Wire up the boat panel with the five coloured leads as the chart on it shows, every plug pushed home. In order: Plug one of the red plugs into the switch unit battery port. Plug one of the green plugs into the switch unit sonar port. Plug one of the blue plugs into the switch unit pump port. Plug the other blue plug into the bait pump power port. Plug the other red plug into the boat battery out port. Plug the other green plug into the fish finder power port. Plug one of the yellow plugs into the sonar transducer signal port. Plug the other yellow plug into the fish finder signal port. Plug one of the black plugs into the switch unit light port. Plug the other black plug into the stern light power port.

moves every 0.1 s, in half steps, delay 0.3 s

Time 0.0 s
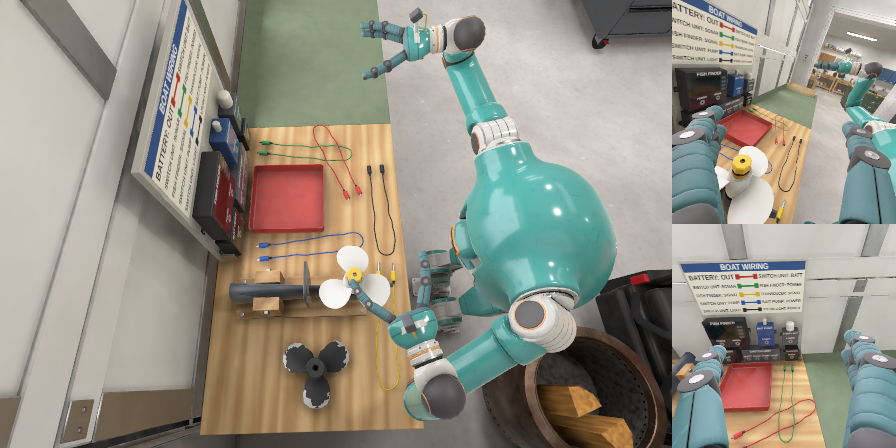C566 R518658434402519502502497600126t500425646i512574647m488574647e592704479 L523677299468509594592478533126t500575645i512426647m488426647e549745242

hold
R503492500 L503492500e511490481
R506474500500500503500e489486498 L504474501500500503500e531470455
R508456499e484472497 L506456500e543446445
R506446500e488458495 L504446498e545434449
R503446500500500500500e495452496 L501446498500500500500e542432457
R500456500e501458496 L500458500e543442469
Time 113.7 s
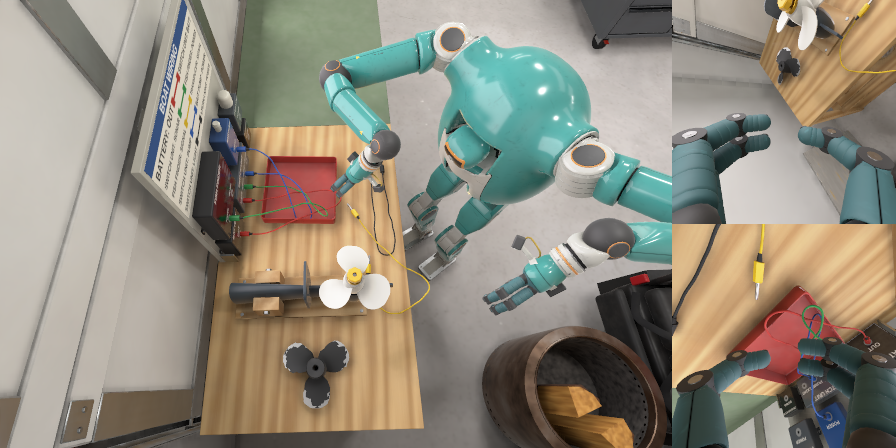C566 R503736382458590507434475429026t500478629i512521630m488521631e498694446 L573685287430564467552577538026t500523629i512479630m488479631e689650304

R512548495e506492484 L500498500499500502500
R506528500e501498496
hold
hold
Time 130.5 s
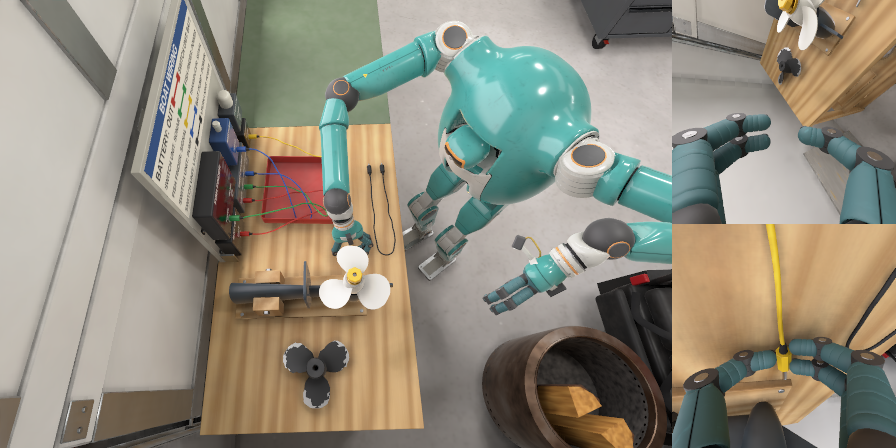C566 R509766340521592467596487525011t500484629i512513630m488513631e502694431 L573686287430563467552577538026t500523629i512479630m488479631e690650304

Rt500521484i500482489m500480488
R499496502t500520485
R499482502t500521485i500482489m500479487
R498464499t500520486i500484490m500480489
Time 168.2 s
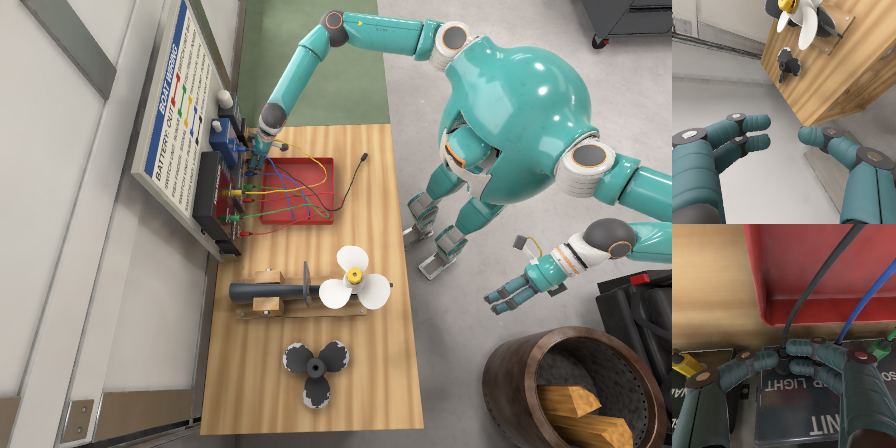C566 R425756422453588494504495400008t500486629i512509630m488513631e497679478 L573685287430563467551577538026t500523629i512479630m488479631e690650304

R491500498t500490502i500512501m500509501
Rt500495500i500508501m500505501
Rt500499499i500508501m500501500
Ri500507502
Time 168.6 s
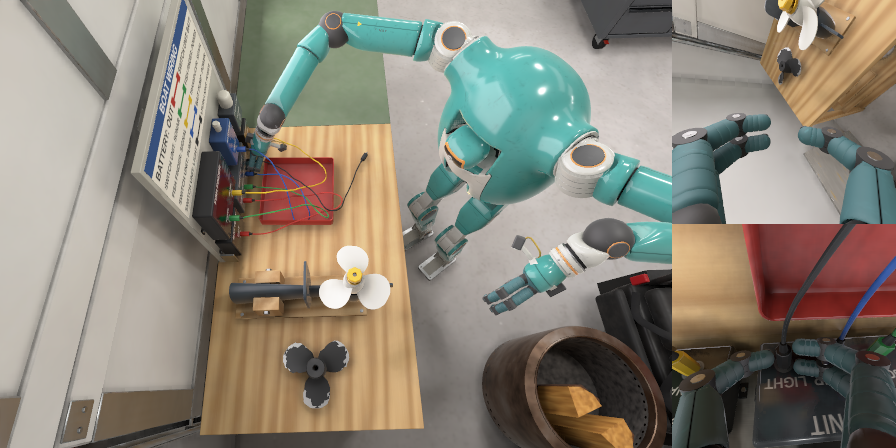C566 R424756422453588494504495400021t500480630i512517630m488519630e497679478 L573686287430563467552577538026t500523629i512479630m488479631e690650304

Rt500501500
R504498495i500506502
R518488500
R537474506500506500500i500505502e509472526
R557456520500522500500i500499500e512458535
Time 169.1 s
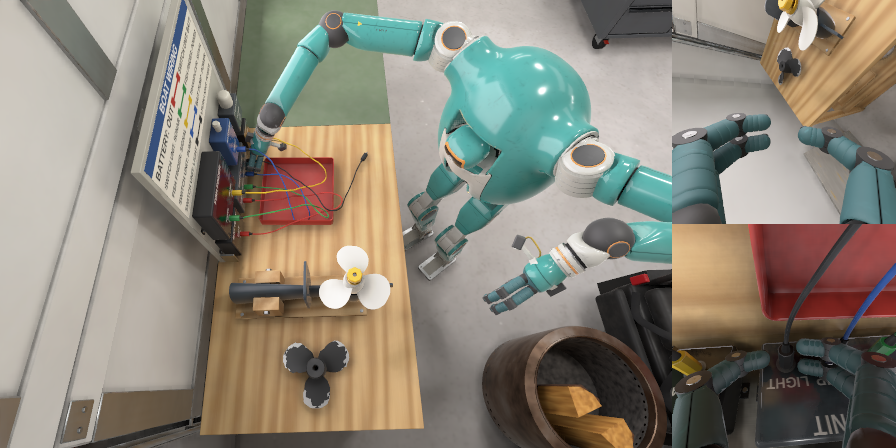C566 R424756422453588494504495400026t500477629i512520630m488521631e497679478 L573685287430563467552577538026t500523629i512479630m488479631e690650304

R573444532498540499500i500496499e515454537
R585444539498554496500i500496499
R589444541498562496500
R594450542497566497500
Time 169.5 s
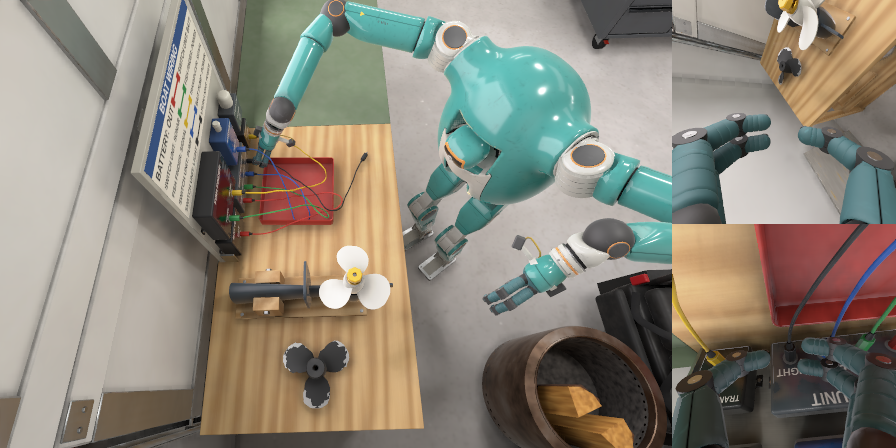C566 R433749425452588498493494400028t500478630i512525631m488521631e499673483 L573686287430563467552577538026t500523629i512479630m488479631e690650304

R598456540497568497500
R600464534498568499500
R601472527498568499500
R601480518497570497500e501482493
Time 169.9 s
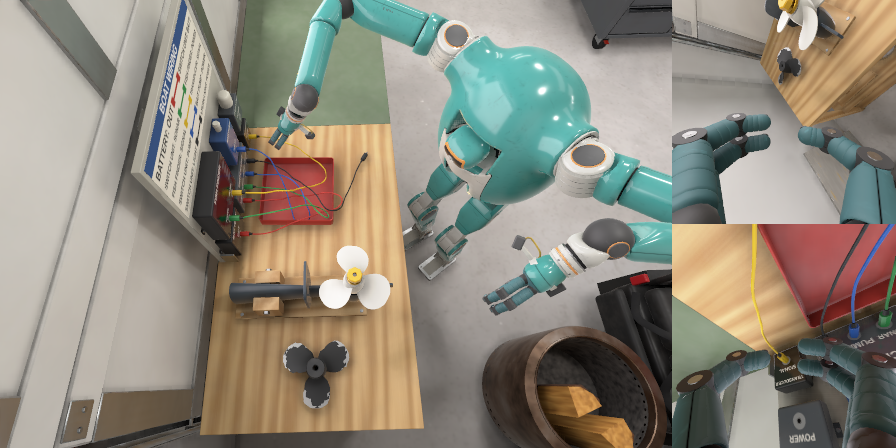C566 R453737434457589516450491414026t500478630i512522631m488521631e503666491 L573686287430563467552577538026t500523629i512479630m488479631e690650304

R601486511497570497500e498486487
R604496505497570500500
R601506500497570500500
R597518492497570500500
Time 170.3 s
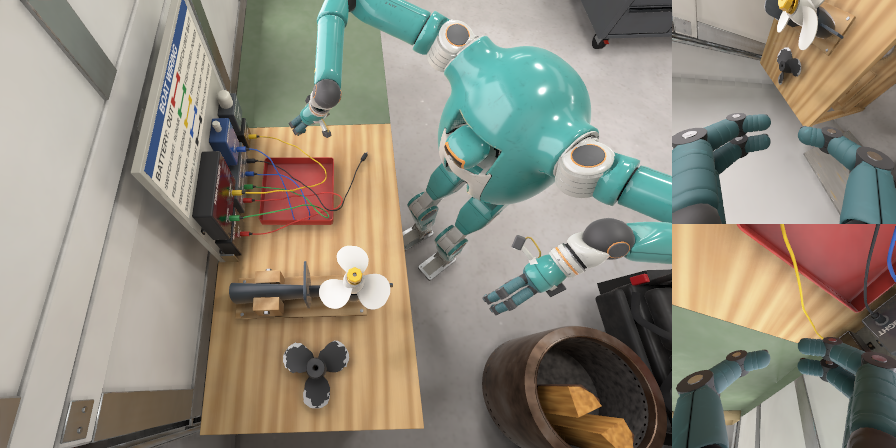C566 R476732439470590532414489450026t500478630i512522631m488521631e504662492 L573685287430563467552577538026t500523629i512479630m488479631e690650304

R595526482499570502500
R590538475499568502500
R584550470497568503500e483524456
R571566467497560503500
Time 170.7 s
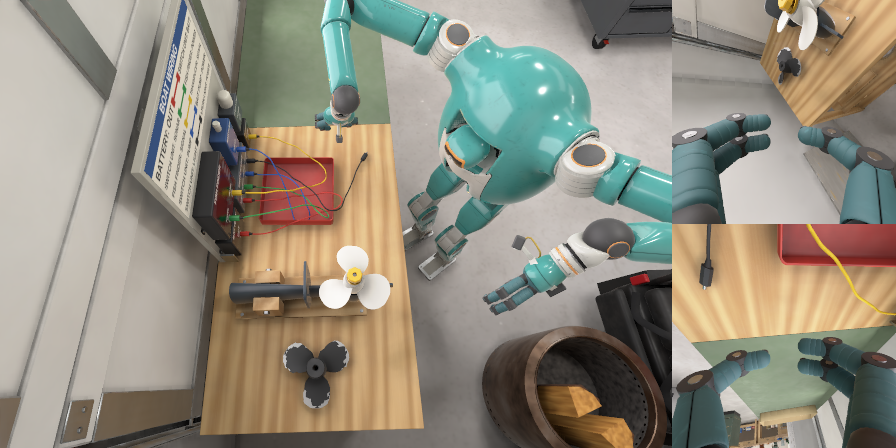C566 R498734438488591540401487499026t500478630i512522631m488521631e502663488 L573686287430563467552577538026t500523629i512479630m488479631e690650304

R554572465499548502500
R534566476497528500500
R515552489
R504530495
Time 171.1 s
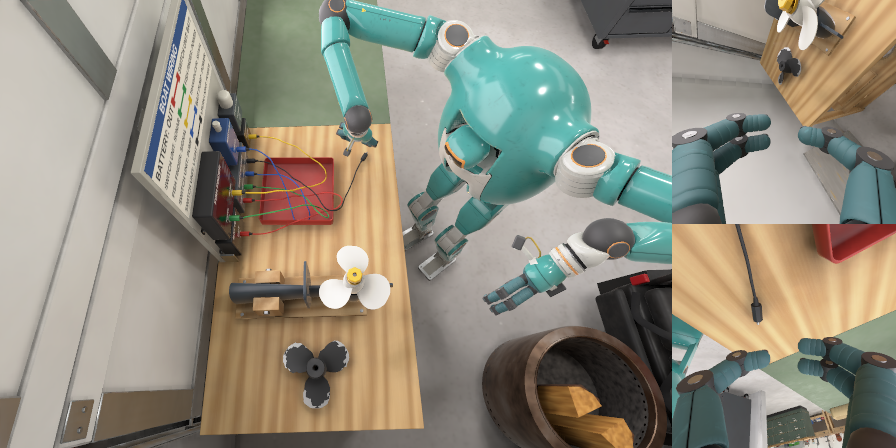C566 R515747431505592540411486544026t500478630i512522631m488521631e499669479 L573686287430563467552577538026t500523629i512479630m488479631e690650304

R501510498500500500500
hold
hold
R501514498
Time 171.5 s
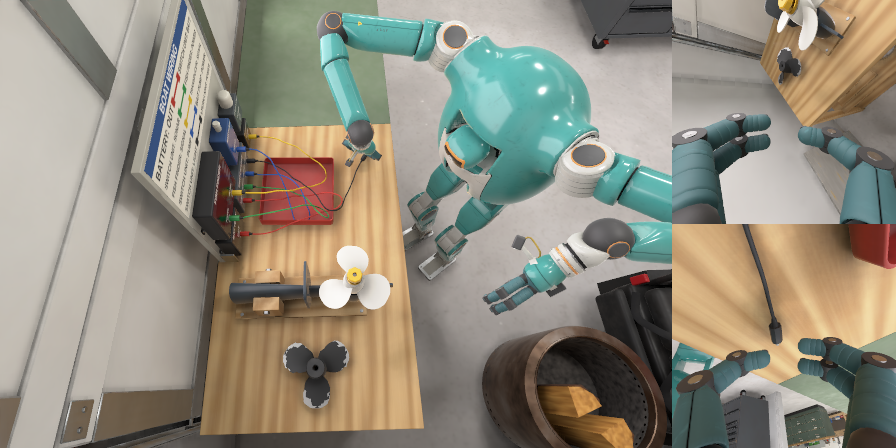C566 R518756429508592539415486551026t500478630i512522631m488521631e497676474 L573685287430563467552577538026t500523629i512479630m488479631e690650304

R503528497
R501536498
R501538498
R500536500
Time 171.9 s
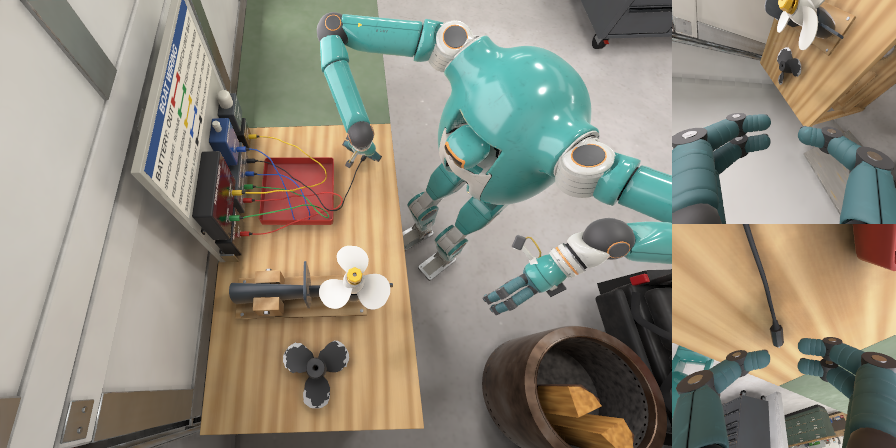C566 R519758429508592539415486551026t500478630i512522631m488521631e497677473 L573685287430563467552577538026t500523629i512479630m488479631e690650304

R502530501
R500518500
hold
Rt500500501i500498500m500498499
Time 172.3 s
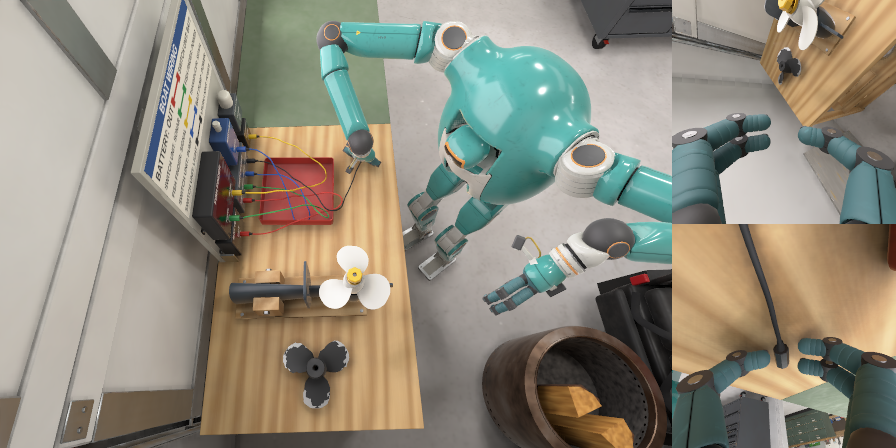C566 R519766429508592539415486551026t500478630i512522631m488521631e496682472 L573686287430563467552577538026t500523629i512479630m488479631e690650304

Rt500503499i500496499m500496498
Rt500507497i500492498m500492497
Rt500514493i500486495m500487494
R500502500t500519489i500482492m500484491
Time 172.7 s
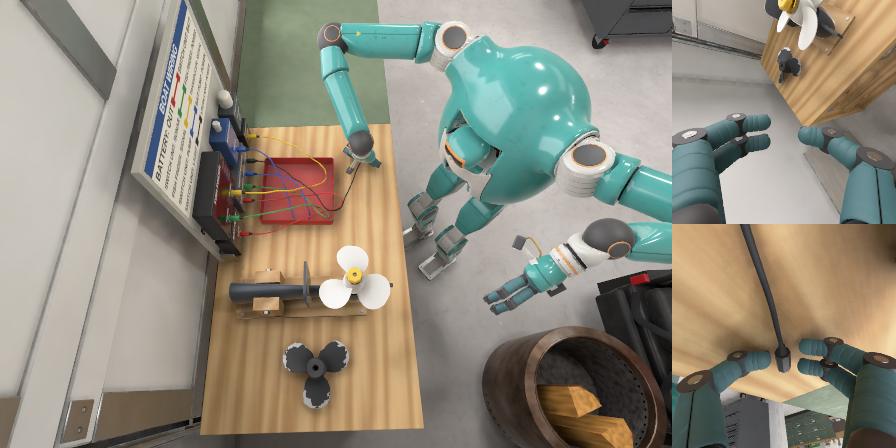C566 R519766428508592539415486551025t500479628i512522630m488520630e496682471 L573686287430563467552577538026t500523629i512479630m488479631e690650304

R503488500t500516492i500485494m500486493
R500472500t500516491i500488495m500483492e500478503
R499460502t500515492i500490497m500484494e502470504
R500456500t500513493i500492498m500486495
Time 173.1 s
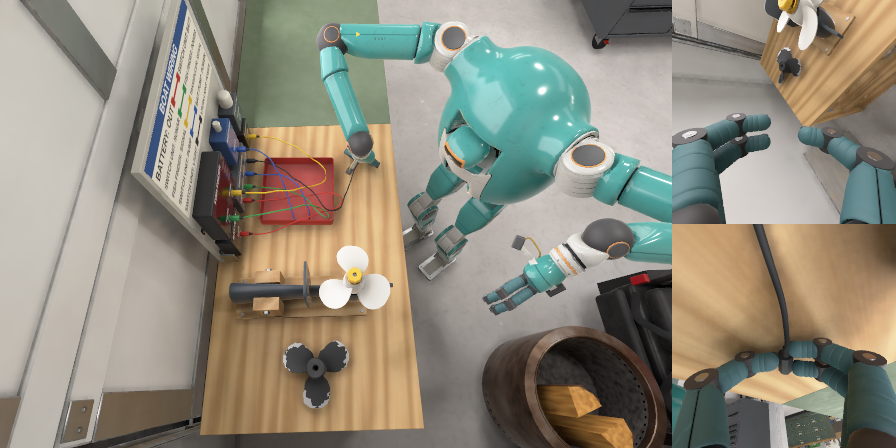C566 R519767429508592539415486551009t500486625i512511626m488515628e496683471 L573686287430563467552577538026t500523629i512479630m488479631e690650304

R500460500t500514492i500491497m500485494
R500470500t500515491i500490496m500484493
R500484500
Rt500516489i500489494m500484491
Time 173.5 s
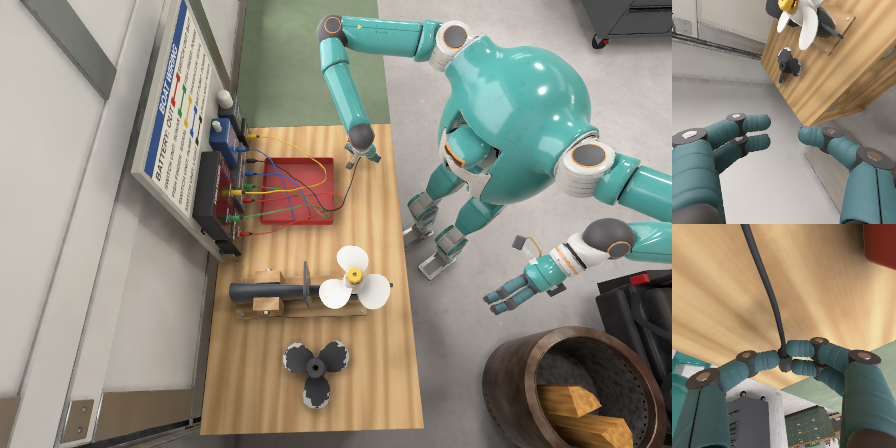C566 R519758428508592538415486551008t500487628i512510628m488514630e497678473 L573685287430563467552577538026t500523629i512479630m488479631e690650304

hold
hold
R496480502500492497500
R487458502501484496500
R471450506501464490500
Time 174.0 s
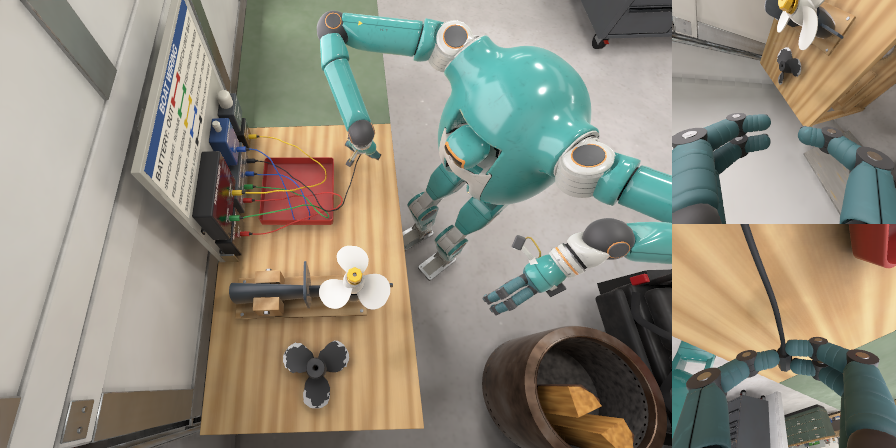C566 R519755428508592539415486551007t500487629i512509629m488513631e497675473 L573686287430563467552577538026t500523629i512479630m488479631e690650304

R454450510502444486500
R437452514502434483500
R425456517503432481500
R418460519506430481500t500518487i500488493m500482490e508476518
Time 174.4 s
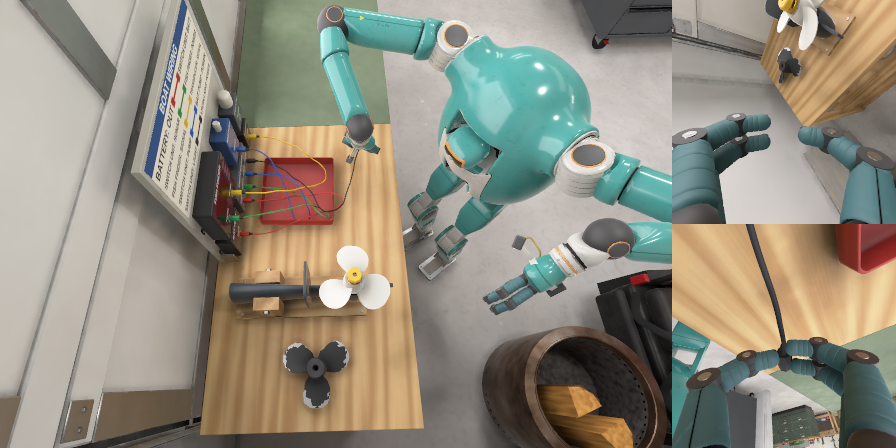C566 R516748429506591540408490538007t500487629i512509629m488513631e497671475 L573685287430563467552577538026t500523629i512479630m488479631e690650304

R415462519507428482500t500518488m500483490e508476518
R409464519507428482500m500482490
R408466521509430484500
R405466521509428484500
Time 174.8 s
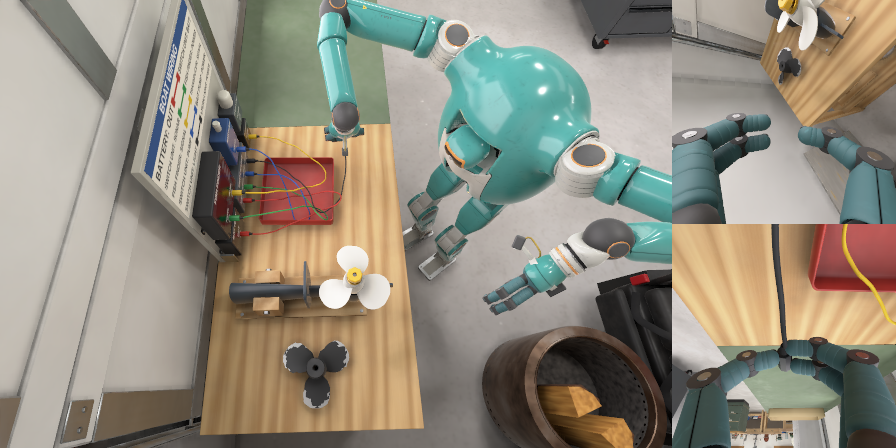C566 R500738433497590543401502489007t500487629i512509629m488513631e499666480 L573685287430563467552577538026t500523629i512479630m488479631e690650304

R402470521510428485500t500520485i500486492m500480488
R402472521510430488500t500518487i500487493m500482490
R404474520510430488500t500520485i500486491m500480488
R402478518513428488500t500522483i500484490m500478487e506488511
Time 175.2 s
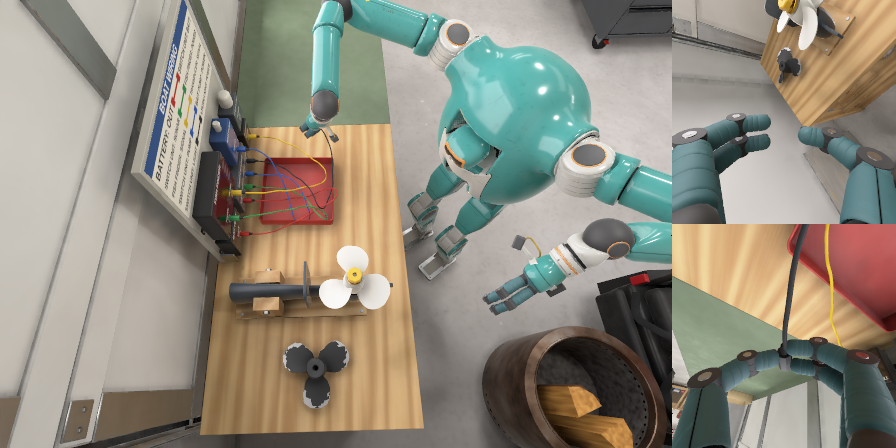C566 R479730438485588544421516440007t500487630i512509629m488514631e501663484 L573686287430563467552577538026t500523629i512479630m488479631e690650304

R401484517513428488500t500523482i500483489m500477486
R402490515514436491500
R406500514511448494500t500523481m500477485
R424510508505468497500
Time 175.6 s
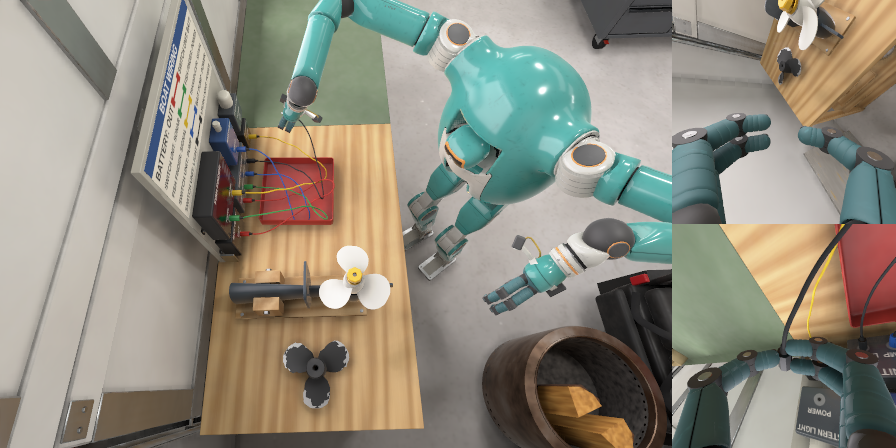C566 R458724442471587540464529411007t500487630i512509629m488514632e502661487 L573686287430563467552577538026t500523629i512479630m488479631e690650304

R446514504
R473510498
R491504498t500521484i500485491m500479487
Rt500518487i500487493m500482490
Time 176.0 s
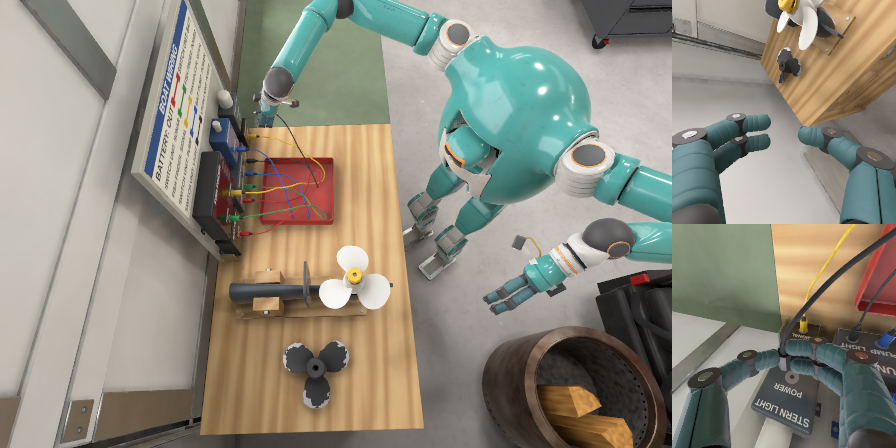C566 R438723445462586535500537407007t500487630i512509630m488513632e502663486 L573685287430563467552577538026t500523629i512479630m488479631e690650304

hold
hold
hold
R492504501
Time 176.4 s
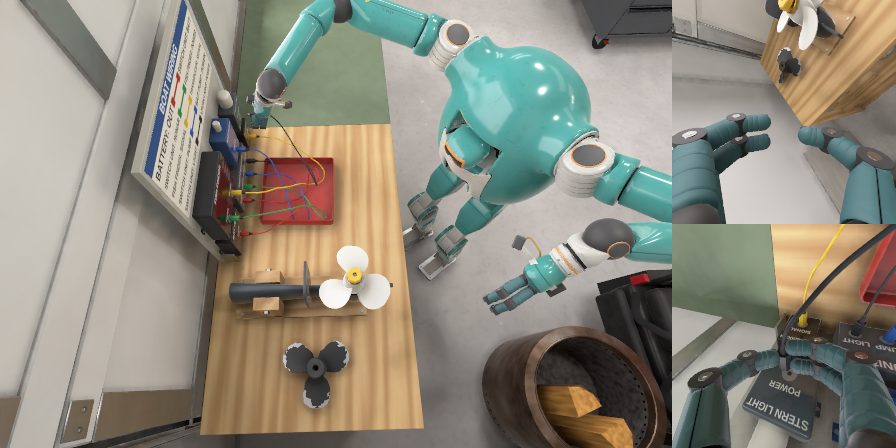C566 R434724445461586534500537407007t500487630i512509630m488513632e501664484 L573685287430563467552577538026t500523629i512479630m488479631e690650304

R483508498
R479508497
R477506499502498501500
R477504499
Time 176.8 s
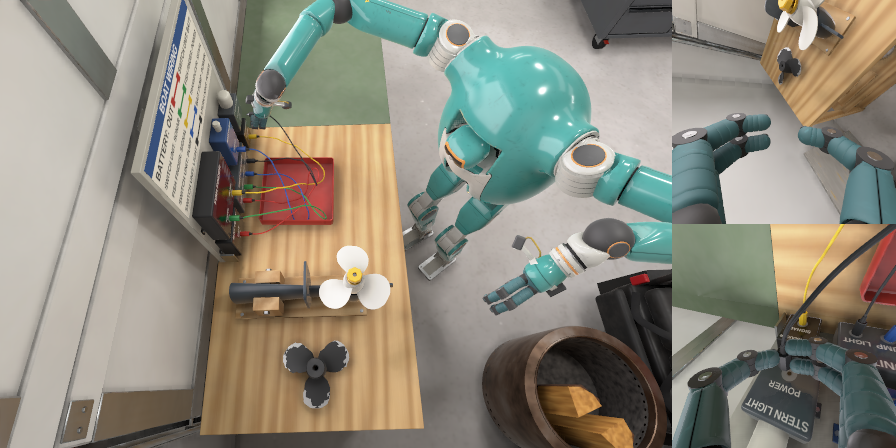C566 R433725445461586534500537407007t500487630i512509630m488513632e501664484 L573685287430563467552577538026t500523629i512479630m488479631e690650304

R477502499
R476500500
R476500500t500519486i500486492m500481489
R470500501499500502500t500521484i500485490m500479487
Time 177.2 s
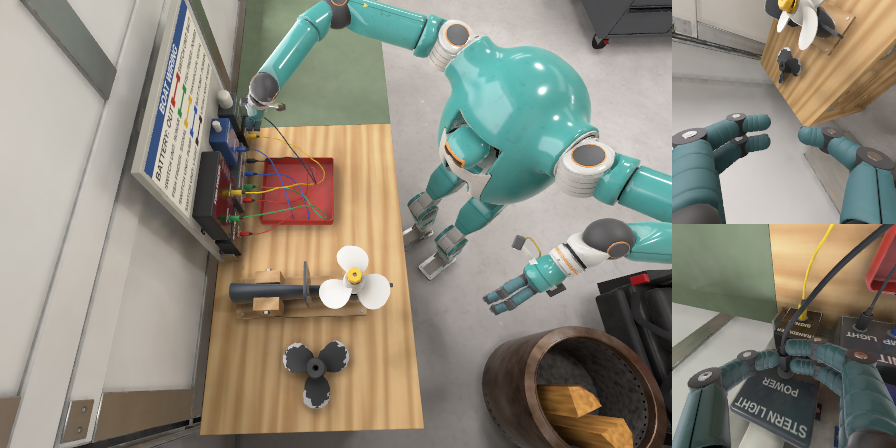C566 R428726445461585534501538407007t500487630i512509630m488513632e499666481 L573686287430563467552577538026t500523629i512479630m488479631e690650304

R465500501t500523482i500483489m500477485
R470500501t500524481i500482488
R473498500
R483498501
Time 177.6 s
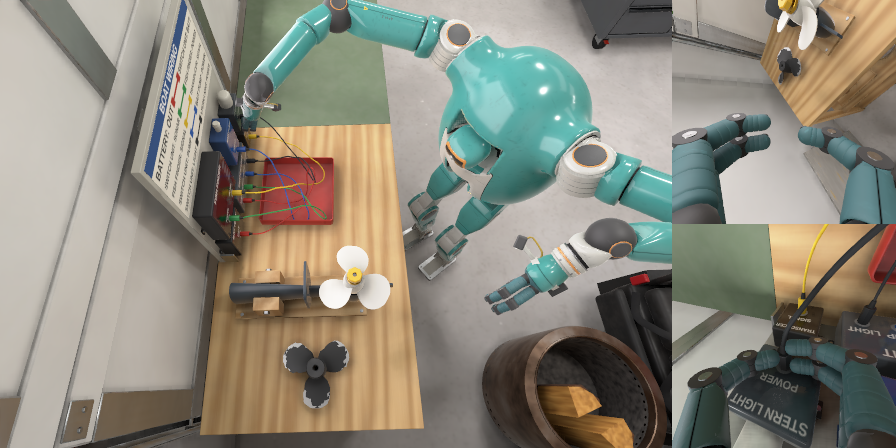C566 R425727445462586534501538407007t500487630i512509630m488513632e499667478 L574685287430563467551577538026t500523629i512479630m488479631e690650304

R490498502e502492504
R492498501e501490498
hold
hold
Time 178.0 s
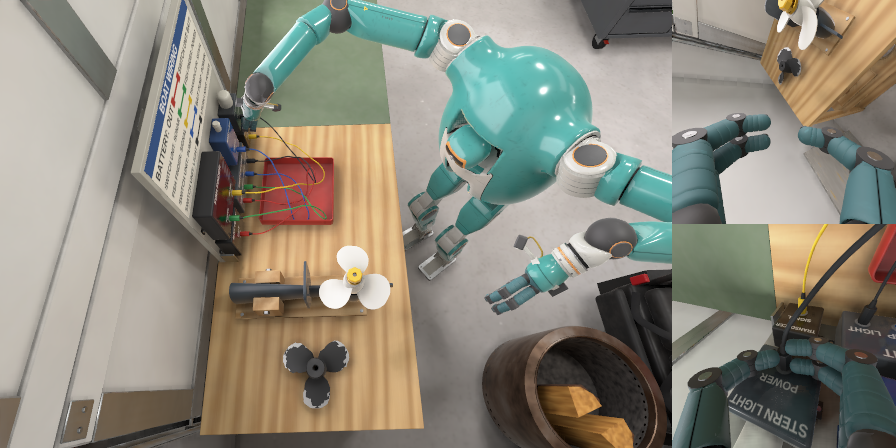C566 R425727445461585534501538407007t500487630i512509630m488513632e499667478 L573685287430563467551577538026t500523629i512479630m488479631e690650304

hold
hold
Rt500517487i500489492m500483489
Rt500503495i500502498m500497496
Rt500492500i500511500m500507498
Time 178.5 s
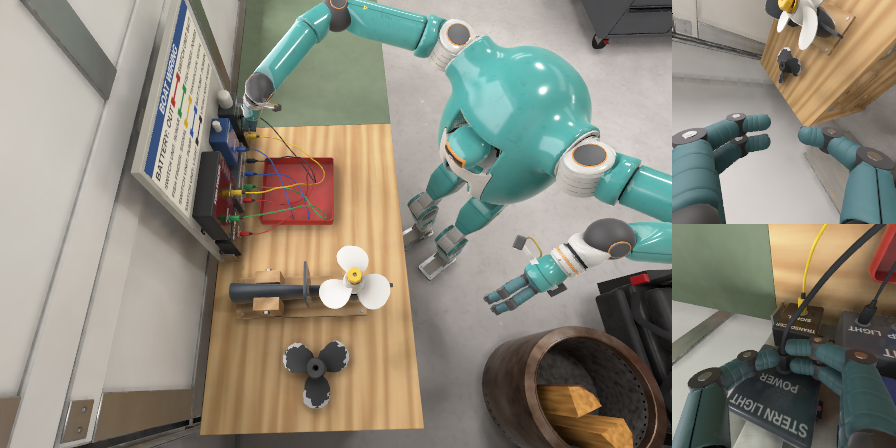C566 R425727445461585534501538407007t500487630i512509630m488513632e499666478 L573685287430563467551577538026t500523629i512479630m488479631e690650304

Rt500490501i500513501m500508499
Rt500489502i500513503m500509500
Rt500495500i500512503m500504500
Rt500499499i500506502m500501500
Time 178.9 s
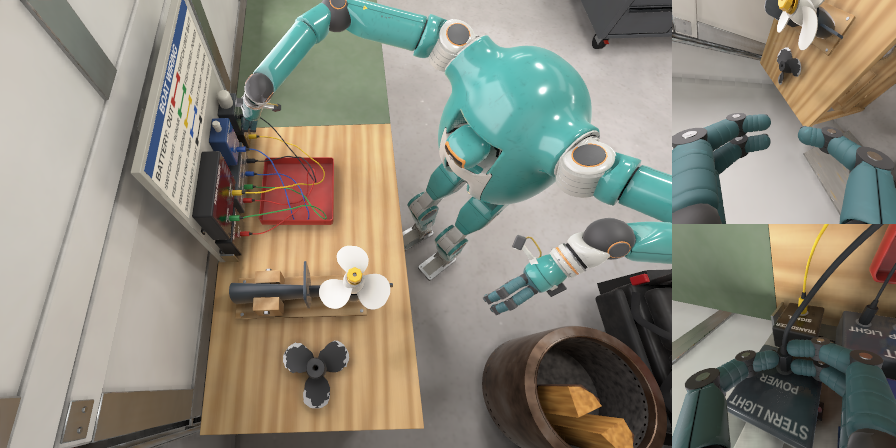C566 R425727445461585535501538407012t500484629i512512628m488516630e499666478 L573685287430563467552577538026t500523629i512479630m488479631e690650304

Ri500500501
Ri500497500
hold
Re499514504
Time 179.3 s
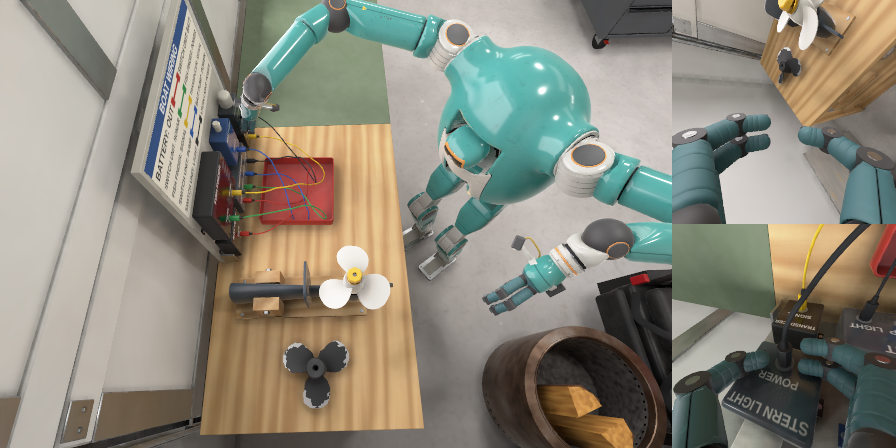C566 R424726445461585534501537407028t500477630i512524631m488521630e499666477 L573686287430563467552577538026t500523629i512479630m488479631e690650304

Re496528507
Re496534507
Re498534506
R498498499e499532504
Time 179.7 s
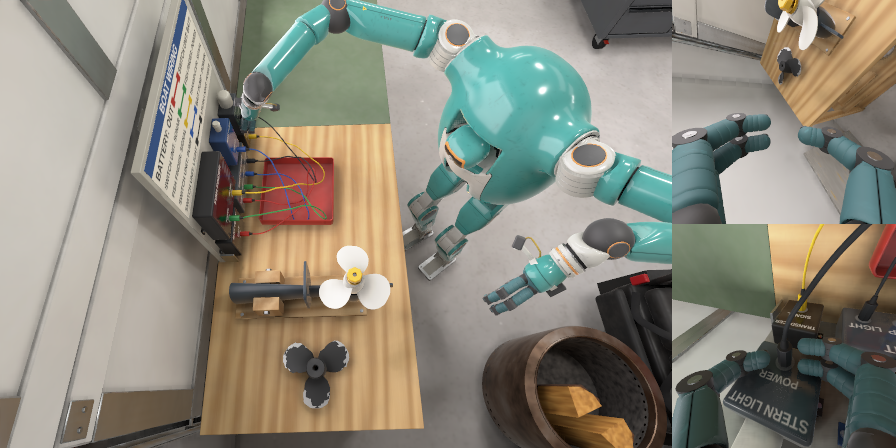C566 R424726445461585534501537407027t500477629i512521631m488521630e499667478 L573685287430563467552577538026t500523629i512479630m488479631e690650304

Re497534503
Re499536502
Re500536500
Re501534498
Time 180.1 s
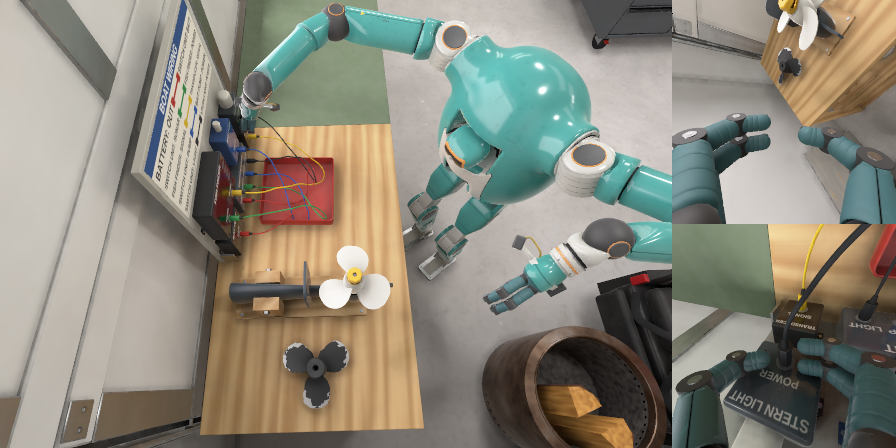C566 R424726445461585534501537407026t500477629i512521631m488521630e498674479 L573686287430563467552577538026t500523629i512479630m488479631e690650304

Re500538497
Re501536496
Re501538493
Re502536491
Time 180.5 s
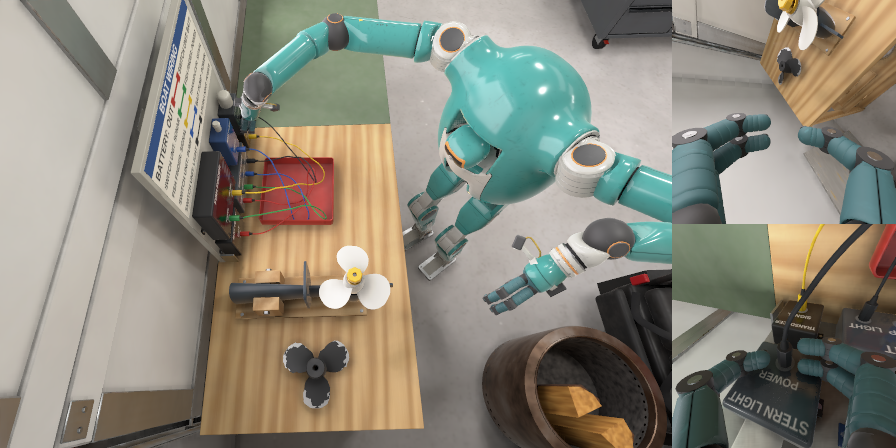C566 R424726445461585534501537407026t500477629i512521631m488521630e498682479 L573686287430563467552577538026t500523629i512479630m488479631e690650304

R508496499500500500500
R522482496
R545472494497498503500
R566464491493494508500
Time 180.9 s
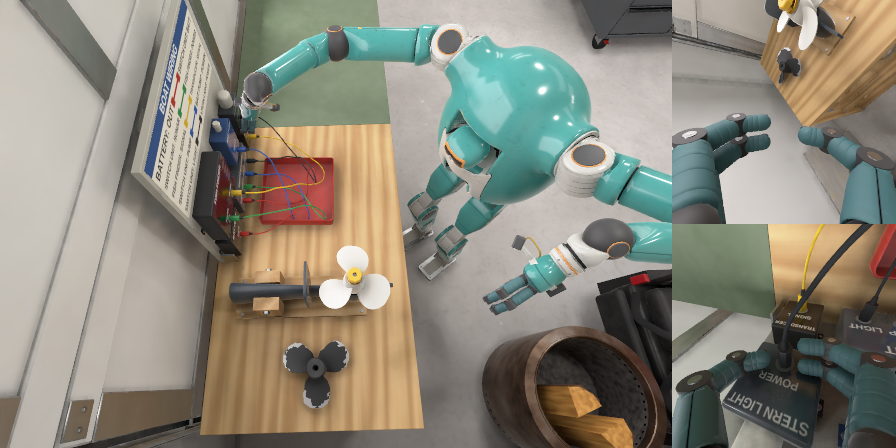C566 R425727445461586534501537407026t500477629i512521631m488521630e498690478 L573686287430563467552577538026t500523629i512479630m488479631e690650304

R583456496490490512500e520504565
R594454499485488514500
R598454506483486517500
R601454509481484518500
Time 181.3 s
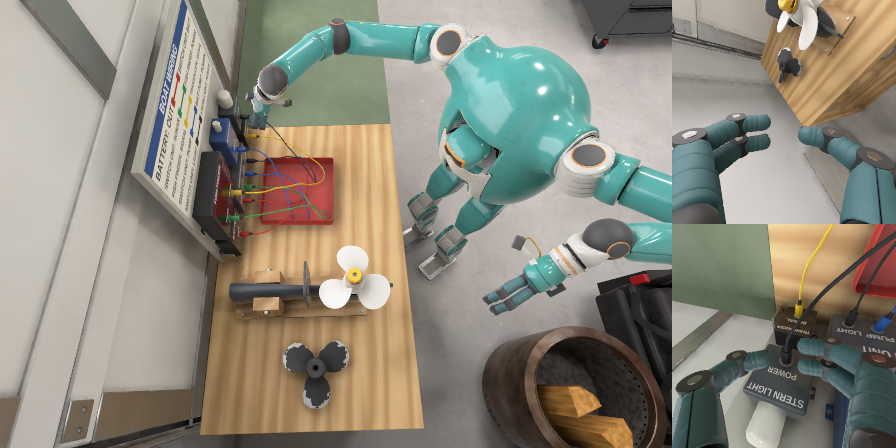C566 R436720443456585530502534406026t500477629i512521631m488521630e500690484 L573686287430563467552577538026t500523629i512479630m488479631e690650304

R601458511481484518500
R600460513480484517500
R594462513480484517500e565448580
R582466510483486517500e558466564
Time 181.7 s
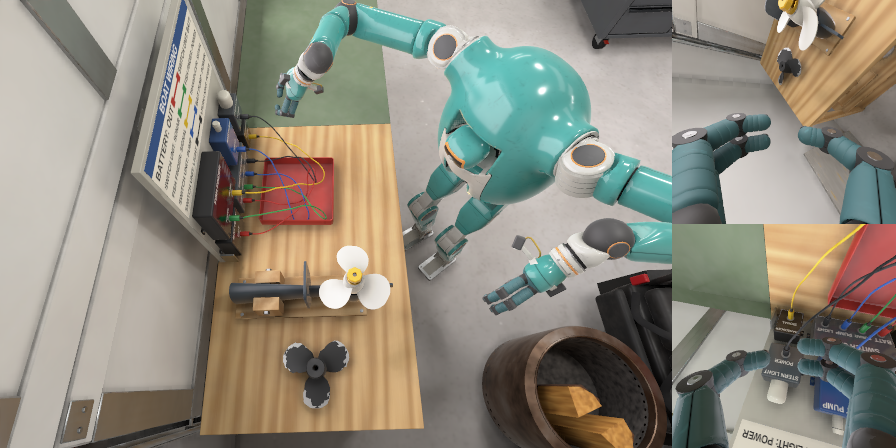C566 R457710444442580513509523403026t500477629i512521631m488521630e507688502 L573685287430563467552577538026t500523629i512479630m488479631e690650304

R569470507484486515500e549494548
R550474506488490511500e532516533
R534474506492494506500e523502523
R519484503496496505500e517490514
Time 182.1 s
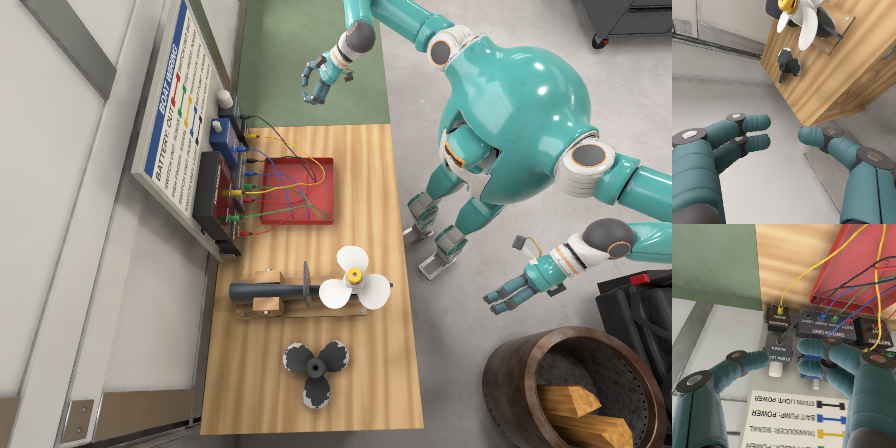C566 R476701445430572496518512402026t500477629i512521631m488521630e520679519 L573686287430563467552577538026t500523629i512479630m488479631e690650304

Re508494507
hold
hold
hold
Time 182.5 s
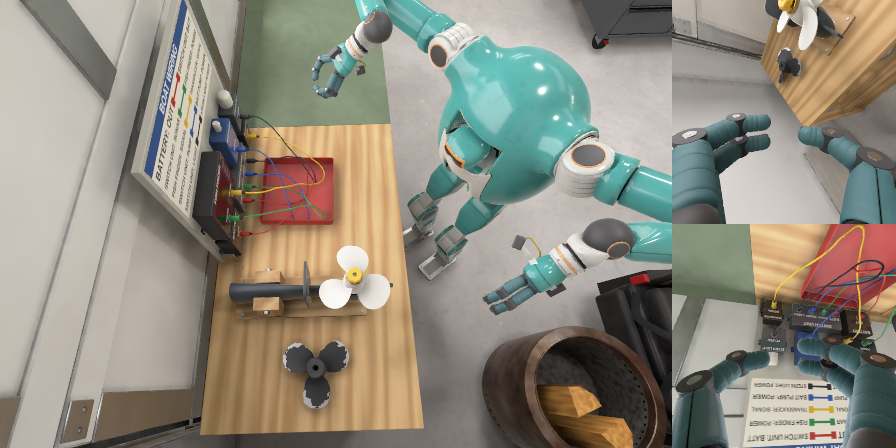C566 R482697446427568488523508403026t500477629i512521631m488521630e526679524 L573686287430563467552577538026t500523629i512479630m488479631e690650304

hold
hold
hold
hold
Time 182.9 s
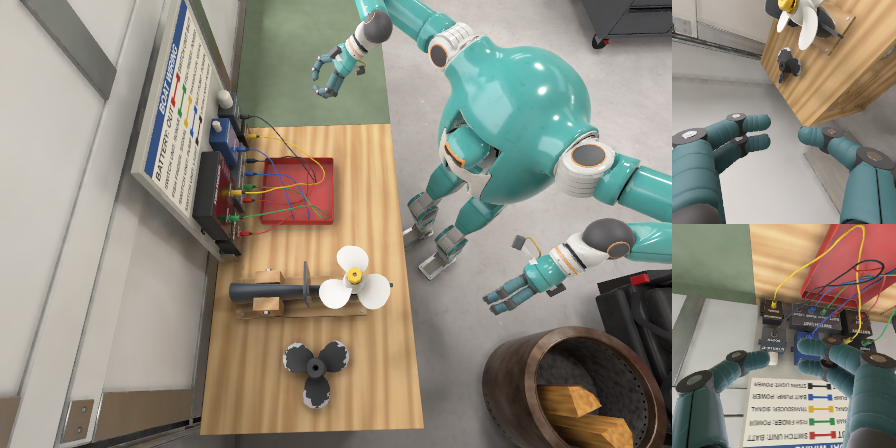C566 R482697446427568489522508403026t500477629i512521631m488521630e526679524 L573686287430563467552577538026t500523629i512479630m488479631e690650304

hold
hold
hold
hold
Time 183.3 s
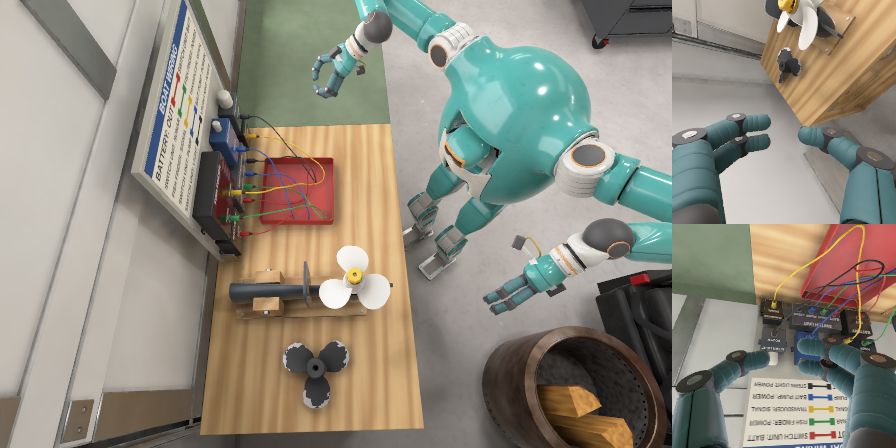C566 R482697446427568489522508403026t500477629i512521631m488521630e526679524 L573686287430563467552577538026t500523629i512479630m488479631e690650304

hold
hold
hold
hold
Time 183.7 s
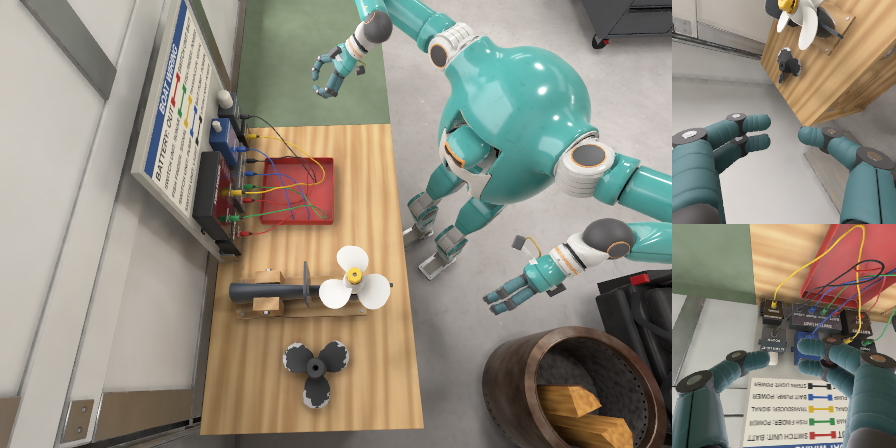C566 R482697446427568489522508403026t500477629i512521631m488521630e526679524 L573686287430563467552577538026t500523629i512479630m488479631e690650304

done
